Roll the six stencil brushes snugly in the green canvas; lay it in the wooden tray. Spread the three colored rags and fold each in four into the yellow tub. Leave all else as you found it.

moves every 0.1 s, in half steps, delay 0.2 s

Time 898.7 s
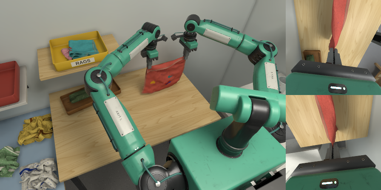C548 R566668477501600500461500592003e649634441 L512666454500600500538500407002e461623377

R498486496 L496488496
hold
hold
hold
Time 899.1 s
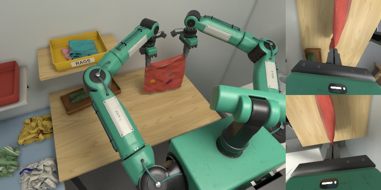C548 R565664476501600500461500592003e648631440 L510662454500600500538500407002e460620376

hold
hold
hold
hold
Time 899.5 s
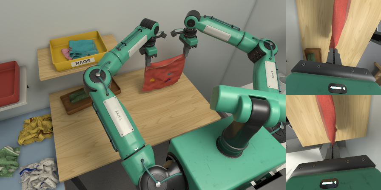C548 R565664476501600500461501592003e647631440 L510662454500600500538500407002e460620376

hold
hold
hold
hold
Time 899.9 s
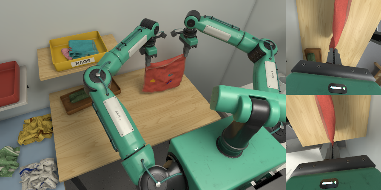C548 R565664476501600500461501592003e647631440 L510662454500600500538500407002e460620376

hold
hold
hold
hold
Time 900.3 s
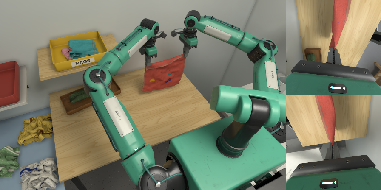C548 R565664476501600500461501592003e647631440 L510662454500600500538500407002e460620376

hold
hold
R500506496500502500500 L498508494
R502516494 L496516492
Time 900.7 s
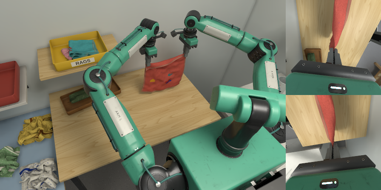C548 R565664476501600500461501592003e647631440 L510662454500600500538500407002e460620376

R504524490500502502500 L494524490
R503528486 L495530486500498498500
R505526482 L501530482
R507526478 L505528480
